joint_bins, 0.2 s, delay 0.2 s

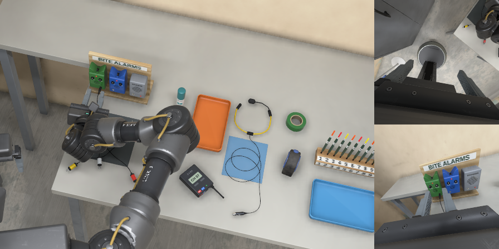R joints 86 36 -115 110 -27 -88 -35, 661 -271 121, 93 -28 -24, -30 -95 -4, 28. L joints 140 1 -85 111 -72 47 -150, 317 -18 375, 0 0 -100, 0 -100 0, 110. Torso joints 686. Camera -370 -240 1686, 49 -16 -86, -17 -98 8

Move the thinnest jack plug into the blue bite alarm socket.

128 123 120 122 128 124 134 65 128 128 128 128 128 128 128 255 128
